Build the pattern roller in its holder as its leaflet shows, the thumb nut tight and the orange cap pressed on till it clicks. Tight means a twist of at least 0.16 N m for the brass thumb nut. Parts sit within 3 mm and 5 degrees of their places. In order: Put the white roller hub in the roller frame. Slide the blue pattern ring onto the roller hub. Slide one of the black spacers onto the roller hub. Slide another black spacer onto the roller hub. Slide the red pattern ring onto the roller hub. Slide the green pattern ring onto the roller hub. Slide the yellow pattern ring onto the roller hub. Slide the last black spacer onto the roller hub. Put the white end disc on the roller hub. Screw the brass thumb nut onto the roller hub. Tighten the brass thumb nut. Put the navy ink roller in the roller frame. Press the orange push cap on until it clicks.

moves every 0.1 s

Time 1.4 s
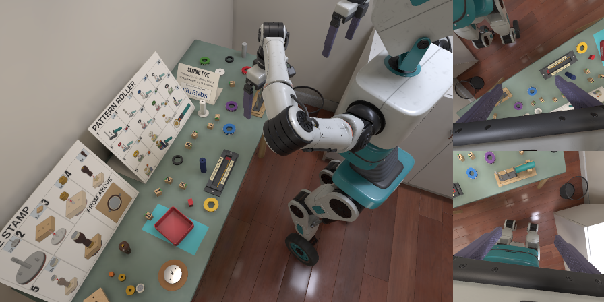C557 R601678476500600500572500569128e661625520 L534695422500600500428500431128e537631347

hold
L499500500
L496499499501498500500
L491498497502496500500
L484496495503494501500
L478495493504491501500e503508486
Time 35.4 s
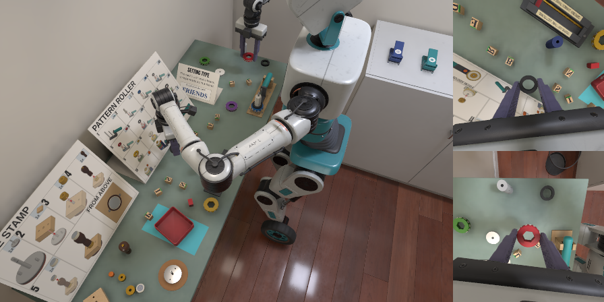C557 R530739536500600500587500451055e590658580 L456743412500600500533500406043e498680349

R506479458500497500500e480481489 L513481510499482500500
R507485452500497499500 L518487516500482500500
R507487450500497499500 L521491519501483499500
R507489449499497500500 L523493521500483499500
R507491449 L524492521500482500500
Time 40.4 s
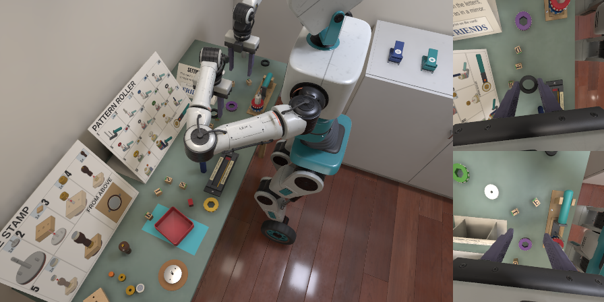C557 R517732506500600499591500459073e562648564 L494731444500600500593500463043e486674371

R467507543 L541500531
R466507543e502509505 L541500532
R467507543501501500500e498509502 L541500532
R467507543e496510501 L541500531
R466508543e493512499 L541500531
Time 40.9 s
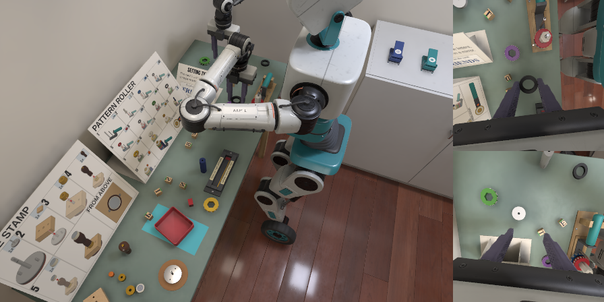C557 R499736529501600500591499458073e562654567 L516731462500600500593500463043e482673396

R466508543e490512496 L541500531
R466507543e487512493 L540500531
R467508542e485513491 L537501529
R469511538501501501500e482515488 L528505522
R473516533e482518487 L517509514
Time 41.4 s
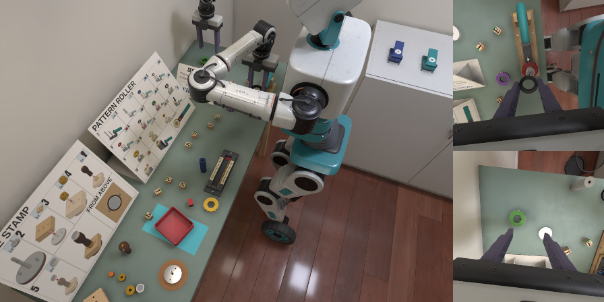C557 R482741552501600500590499457073e555662562 L536732477500600500593500463043e487671421

R481525521e485519489 L508510506
R489533510 L502508502
R495532503 L500504500
R498524500
R499512500
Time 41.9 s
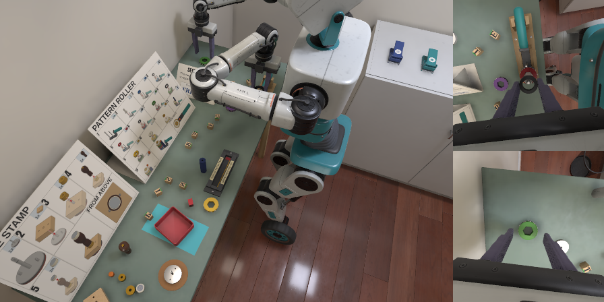C557 R476755559501600500590499457073e549672558 L538735479500600500593500463043e487673423

R499504500500500501500
hold
hold
R500509500 L500511500
R500518500 L500521500
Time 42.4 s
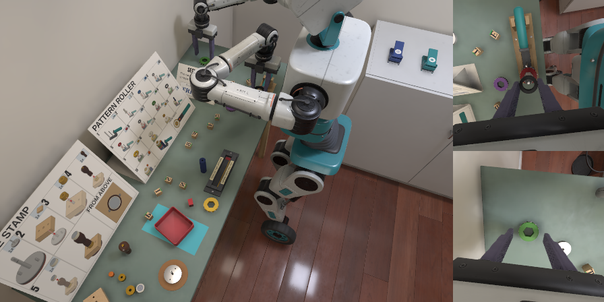C557 R476758559500600500590500457073e549673559 L538737479500600500593500463043e487674423

R500521500 L500520500
R500515500500500500460 L500516500
R500509499500500500460 L500522500
R500504500500500500460 L500529500
L500523500
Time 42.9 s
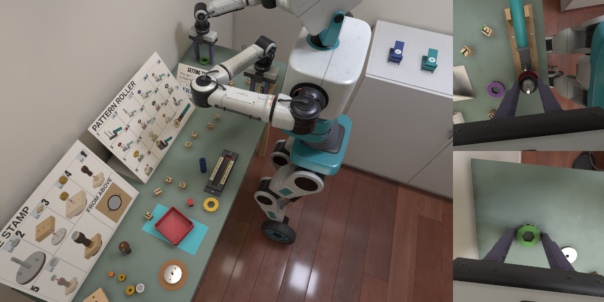C557 R476765559500600500590500457056e548677558 L538749479500600500593500463043e487681423

R500500500500500500460 L500512500
R500500500500500500490
R500500500500500500490 L500501500
R500500500500500500490
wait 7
L500501500500500500515
hold
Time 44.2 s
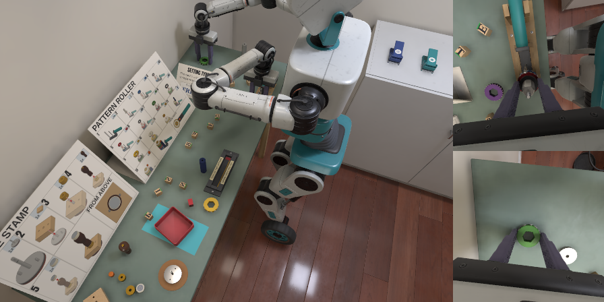C557 R476765559500600500590500457055e548677558 L538752479500600500593500463043e487682423

L500500500
hold
hold
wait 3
R500489500 L500485500
R500476500 L500469499500500500514
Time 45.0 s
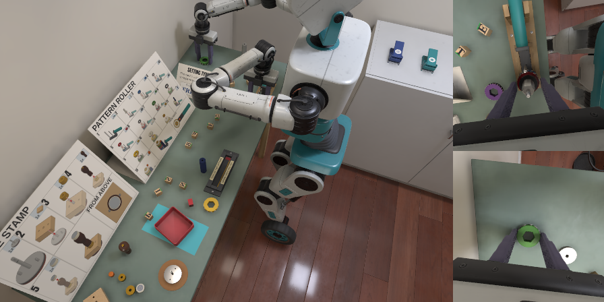C557 R476763559500600500590500457055e549676558 L538750479500600500593500463058e487681423

R500460500 L499457498500499500500
R501453498 L496455495499497500500
R506455492 L486467483499496500500
R512464484500499499500 L475483470500495500500
R521477473e517477511 L468494461500495500500e489496446
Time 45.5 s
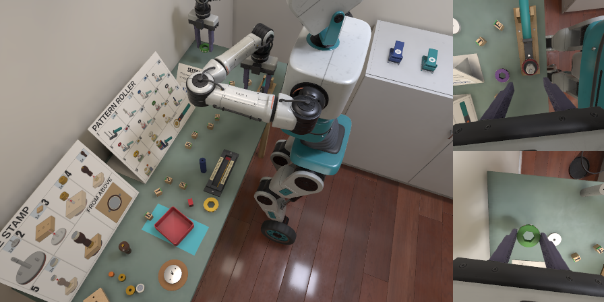C557 R479742555500600501591501458055e553664561 L532732472500600501595500468072e484672414

R528488463 L466499458499496500500
R533493459499499500500 L465502457499496500500
R533493458 L464504457499495500500
R532493457499499499500 L464505457499495500500
R532493457 L465506457499495500500
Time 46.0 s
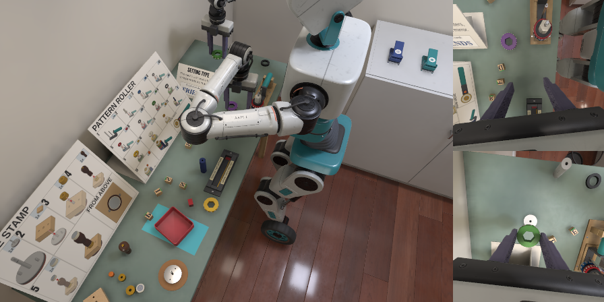C557 R495736534499600500591501459055e562655567 L513732448500600500597500477072e484674379

R533494458e505487499 L466506456499496500500
R533493458499499499500 L467505456499496501500
R532493458 L470505455500495501500
R532493458 L475505454500495500500
R532494457500499499500 L480505451499495501500
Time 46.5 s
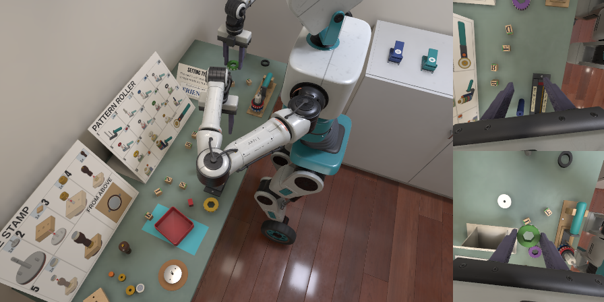C557 R513732511499600500592501460055e563649565 L497735424501600501599499485072e498677349

R532495457e490487486 L485505449499496501500
R532497457e489486484 L490505448499496500500
R533498458499499500500e488487482 L494505446499495500500
R533499458e485489479 L497505445499495500500
R531500460499499499500e484490477 L498505445499495500500
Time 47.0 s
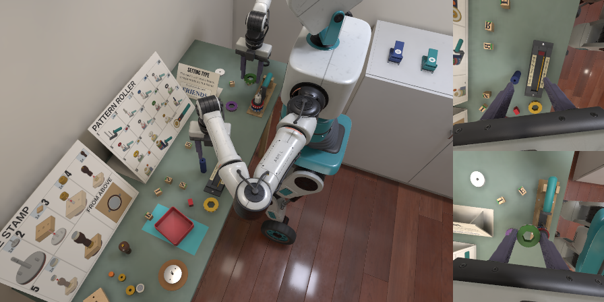C557 R531731488499600501592501462055e557642555 L492738395501600500600500494072e523675327

R523505470 L498505444499495501500
R514509481 L498505445500496501500
R507510491 L498508450500496500500e542498489
R502509497 L498513456499496500500
L498524470
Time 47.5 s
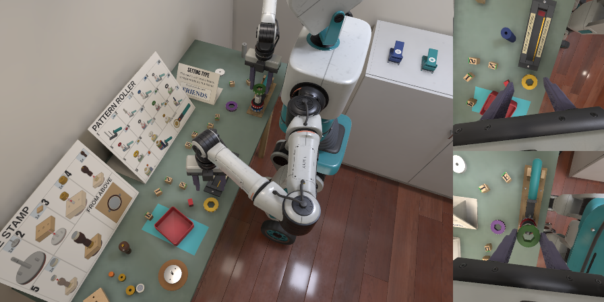C557 R538735479500600500593500462055e551641548 L491743367500600501600500502072e549673319

L500533484499499500500
L500531494
L500524499
L500513501
L500504500
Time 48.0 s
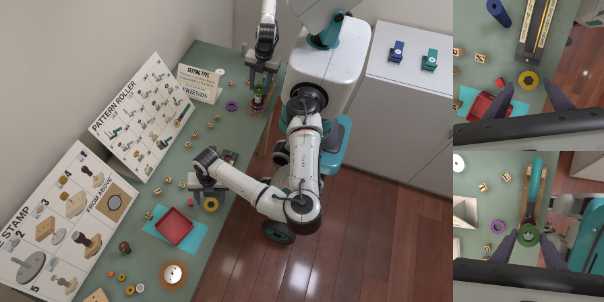C557 R538735479500600500593500462055e551641548 L491756363500600500600500503072e549672319

hold
hold
R500510500
R500520500
R500520500
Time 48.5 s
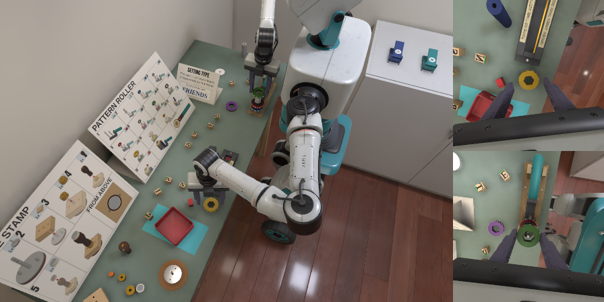C557 R538740479501600500593499462055e549643547 L491756363500600500600500503072e549672319

R500516500
R500519500
R500523500
R500518500
R500509500
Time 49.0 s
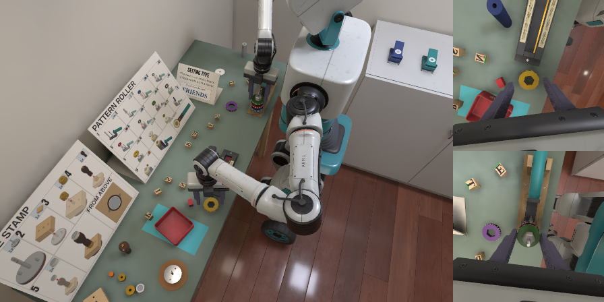C557 R538750479500600500593500462055e546649546 L491756363500600500600500503072e549672319

R500503500
R500501500
hold
hold
R500501500500500500515
R500500500
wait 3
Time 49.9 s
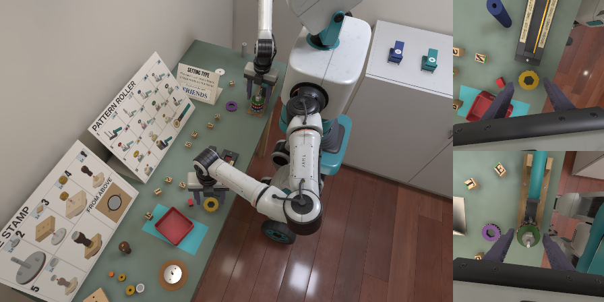C557 R538750479500600500593500462070e545649546 L491756363500600500600500503072e549672319

hold
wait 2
R500483500e507487501 L501510500
R500465501500500500490 L501519501
R500457505 L500519500
R500460514 L500515500500500500460
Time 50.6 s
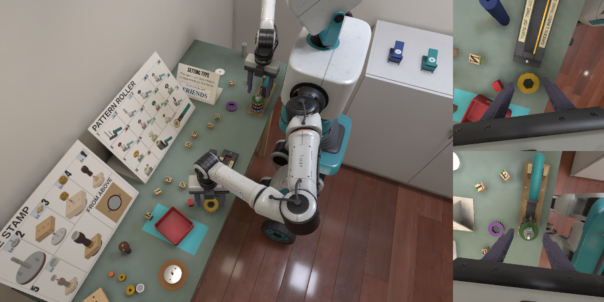C557 R538738480500600500593500462070e551642548 L491762363500600500600500503072e547672319

R499474530 L500509500500500500460
R498490546 L500503500500500500460
R498498555 L500501501500500500460
R498500556e544512537 L500500501500500500490
R498502556e544512531 L500500500500500500490
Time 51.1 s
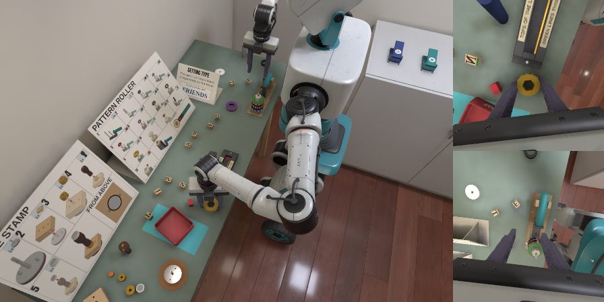C557 R537731503500600499593500462060e571645568 L491765363500600500600500503055e546672319

R499503556 L500500499500500500490
R505507555
R513511553
R518512551
R522512551
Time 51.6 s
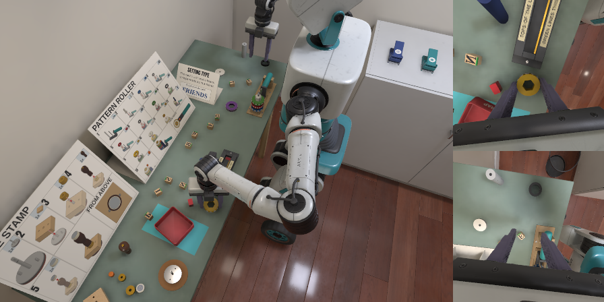C557 R541735532500600499593500462060e598657581 L491765363500600500600500503055e546672319

R524513551
R523513549
R519513540
R514512530
R508508517
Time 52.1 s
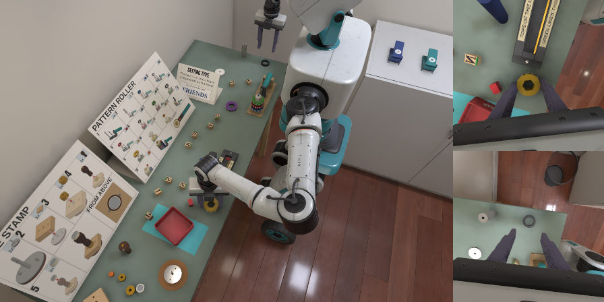C557 R552742555500600499593500462060e622670582 L491765363500600500600500503055e546672319

hold
hold
hold
R500507500
R500516501
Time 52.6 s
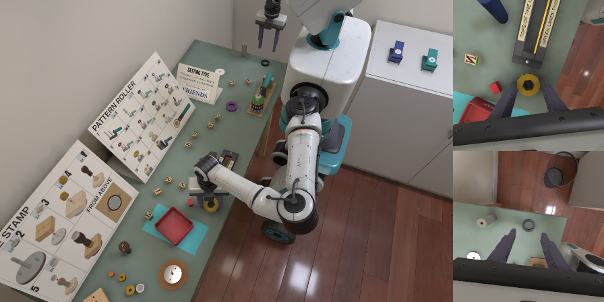C557 R553743556500600500593500462060e623671582 L491765363500600500600500503055e546672319

R500528501
R500535501
R500536501
R500532500
R500523500
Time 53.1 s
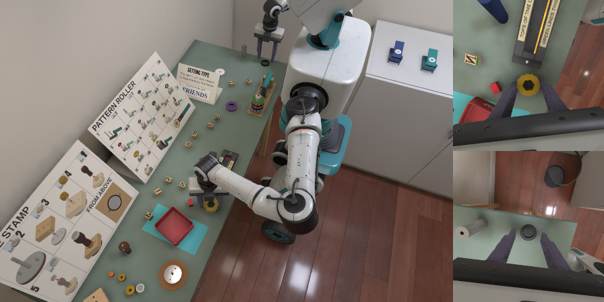C557 R553761557501600500593499462060e620673583 L491765363500600500600500503055e546672319

R500514500500500501460
R500507500500500501460
R500503500500500500460
hold
hold
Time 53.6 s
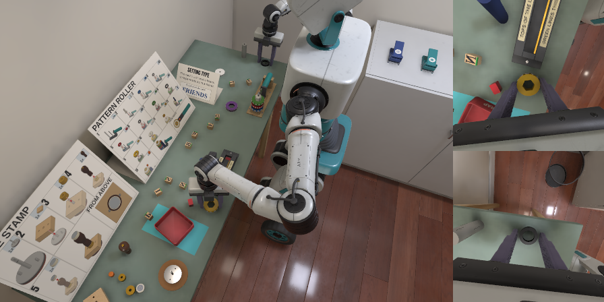C557 R553765557500600500593500462043e619674583 L491765363500600500600500503055e546672319

R500500500500500500460
R500500500500500500490
R500500500500500500490
R500500500500500500490
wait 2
R500488500 L500490500e505503499
R500475500 L500477500
R500460500 L500463500
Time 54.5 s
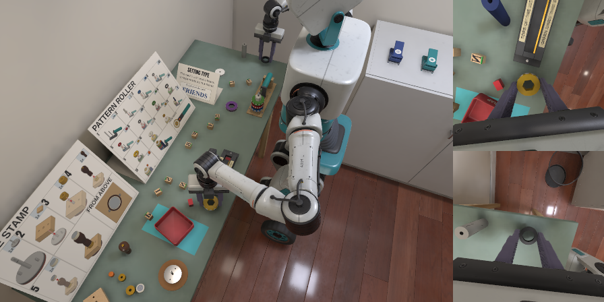C557 R553758557500600500593500462042e621673583 L491758363500600500600500503055e548672319

R500452498 L500454502
R496455490 L500455508500501500500
R490463480 L499463517
R483474466 L497476532500502499500
R478484456 L496486545
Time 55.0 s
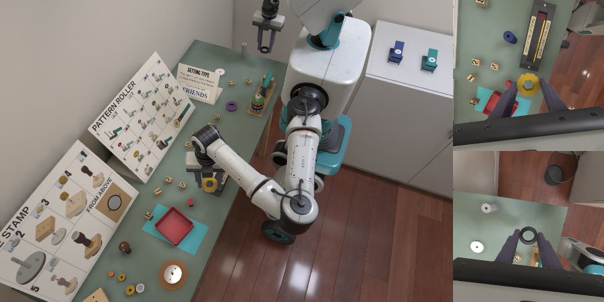C557 R547738546500600501593500462042e615668583 L490739373500600500600500501055e545673319

R477489452 L495491551
R477489451e447476493 L496493552500502500500
R479488450e447474487 L498493552
R482488450 L500492551
R489492448 L505492550501501500500
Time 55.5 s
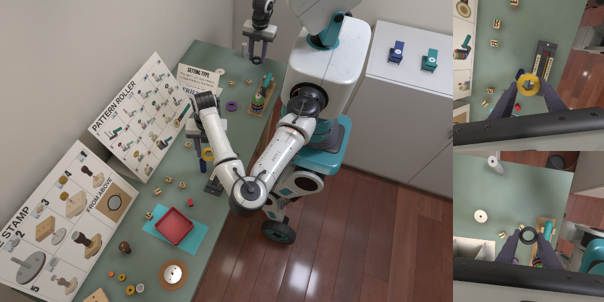C557 R537731519501600501593500462042e585655578 L489734401500600499600500499055e518676330

R497495446 L511492549501502500500e458498531
R502498445 L516492548501502500500e460496535
R503500445 L519493546501502500500e466496537
R502500444 L516495537e473497533
R501500447 L511496525
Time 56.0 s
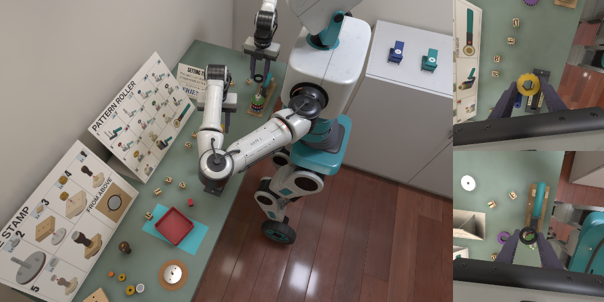C557 R538731489500600501593500462042e560647561 L497731424500600499600500496055e497675349

R501505458 L506498512
R501509472 L502499504
R500509487
R500508496
R500505500 L500500500
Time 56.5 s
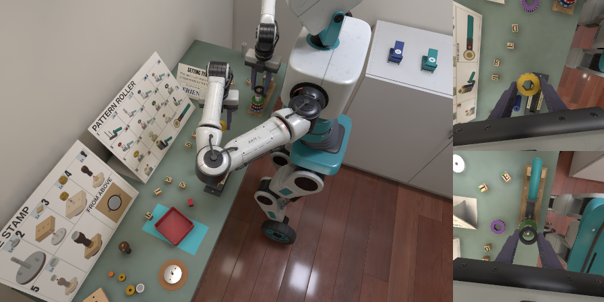C557 R538735479500600500593500462042e550647550 L498730426500600500600500496055e495674352

hold
hold
hold
R500509500
R499517500
R500518500
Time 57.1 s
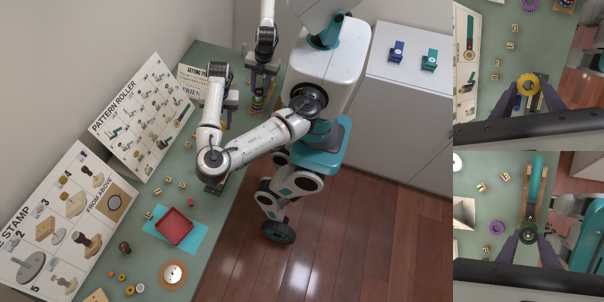C557 R538739479500600500593500462042e548649550 L498730426500600500600500496055e495674352

R500516500e496503496
R500515500e496503496
R500515500e495508496
R500512500
R500507500
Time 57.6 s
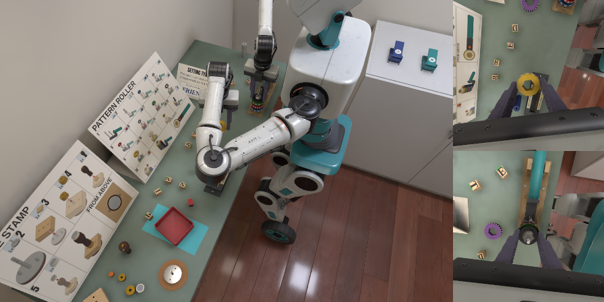C557 R538746479500600500593500462042e546653549 L498730426500600500600500496055e495674352

R500503500
hold
hold
R500501500500499500515
hold
hold
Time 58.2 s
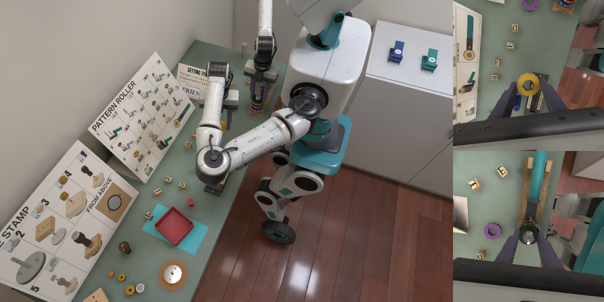C557 R538747479500600500593500463042e546653549 L498730426500600500600500496055e495674352

hold
hold
hold
hold
hold
R500488500
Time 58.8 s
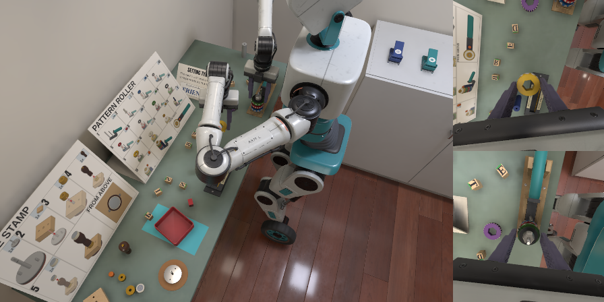C557 R538747479500600500593500463057e546653549 L498730426500600500600500496055e495674352

R500475501500500500506
R497466505
R492464511 L501500501
R482474524500499500500 L506500508500502500500
R475488536 L513500517500504500500
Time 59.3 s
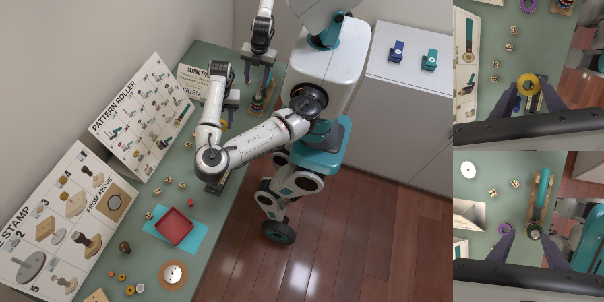C557 R533731486500600500593500464063e554647555 L500730428500600500600500494055e495674353

R471499543 L522500529500505500500
R469503545501499500500e518509520 L529500538500506500500
R468505546e516509517 L532500541500507500500
R468507545501499500500e513511515 L532500542500508499500
R469510545e509512511 L532500542500508499500
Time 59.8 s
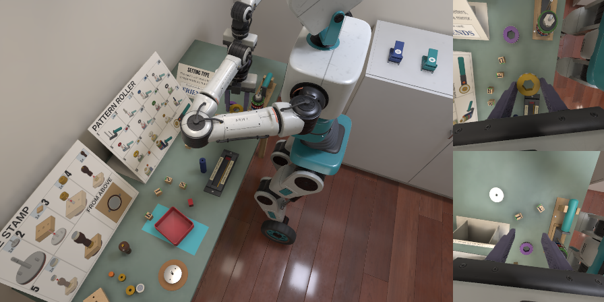C557 R516734511501600500594499465063e563653566 L516730449500600499598500481055e484673379

R468511545e507511509 L532500542501507500500
R468512544500499501500e504513507 L532500541501507500500
R469512543e501512504 L532500541501507499500
R471515540501499501500e497511501 L532500541501507499500
R475519535 L530501538501507500500
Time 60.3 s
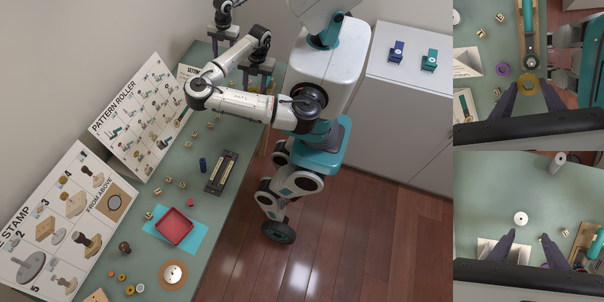C557 R499741534501600500594499467063e564660569 L533730472500600499595500468055e484671412

R483528523 L522505529501506500500
R491534512 L514509518
R496532503 L506510508501501499500
R498524500 L502508502
R500513499 L500504500
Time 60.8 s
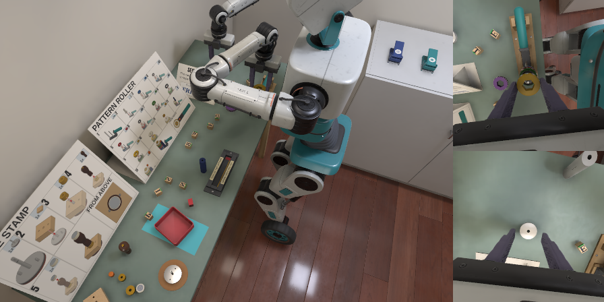C557 R496755539500600500594500467063e561668569 L538734479500600500593500464055e487673424

R500504500
hold
L500500500
R500501499 L500502500
R500509499 L500509500500501500500
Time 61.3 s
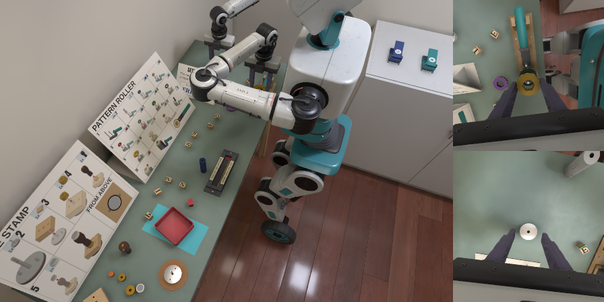C557 R496757539500600500594500467063e561668569 L538735479500600500593500464055e487673423

R500518500 L500516500
R499520500 L499517500
R499516500500500500460 L500514500
R500510500500500500460 L500511500
R500504500500500500460 L500510500
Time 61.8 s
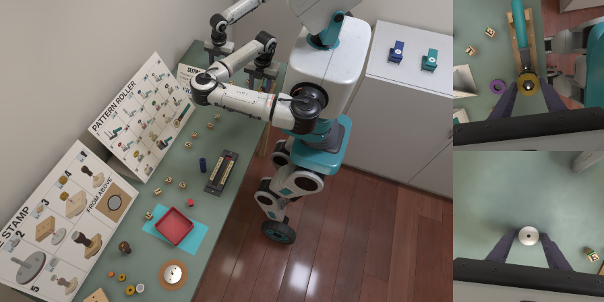C557 R496765539500600500594500467063e560673568 L538743479500600500593500463055e487677423

L500507500
R500500500500500500460 L500505500
R500500500500500500490
R500500500500500500490
R500500500500500500490
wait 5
L500501500500500500515
L500500500
hold
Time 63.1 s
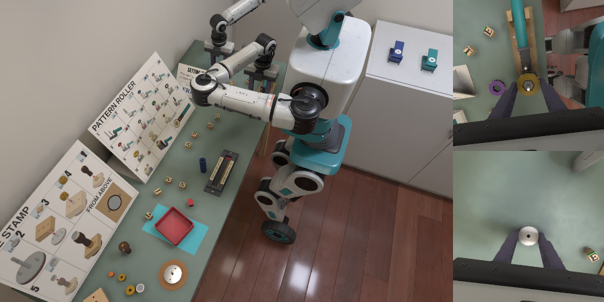C557 R496765538500600500594500467047e560673568 L538745479500600500593500463055e487678423

hold
hold
hold
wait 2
R500492500 L500491500500498500500
R500483500 L500480500500495500500
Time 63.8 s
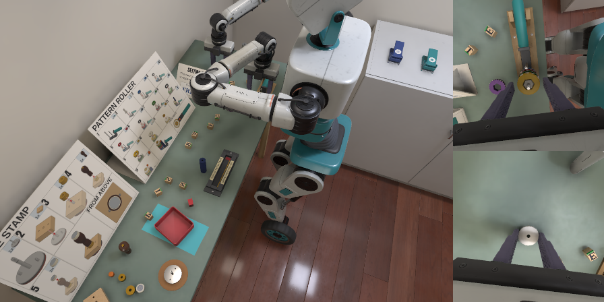C557 R495763539500600500594500467047e560672568 L538742479500600500594500466070e487678423

R500472500500498500500 L500467500500492500500
R501464500500496500500e506480502 L500462500500491500500
R500463500500492500500 L500474500500494500500
R500466499500488499500
R501471497500487499500 L500500500
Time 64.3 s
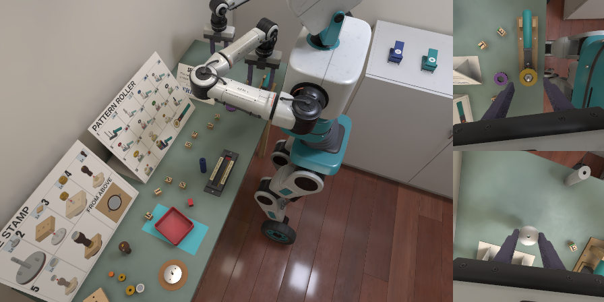C557 R496745538500600500598500481047e563664569 L538730479500600500597500475070e487670423

R502476495500488500500
R502486496500493500500
L500500500
hold
hold
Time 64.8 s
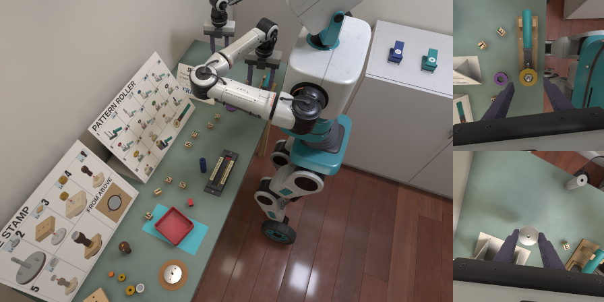C557 R496740537500600500599500489047e563661569 L538730479500600500597500475070e487670423

hold
B498500496
B497500489
B495500480
B493500473
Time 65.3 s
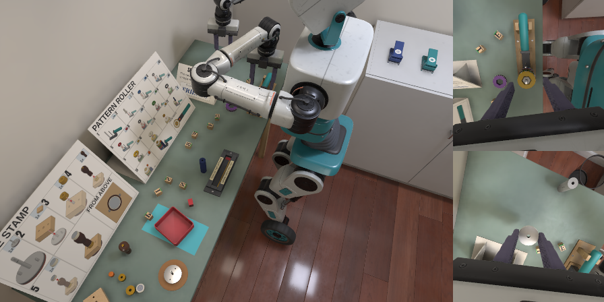C557 R502740540500600500599500485047e568661569 L541730480500600500596500471070e488670426

B491500465
R501499500 B490501458
B488501451
B486501445
R501500501 L501500501 B485501440
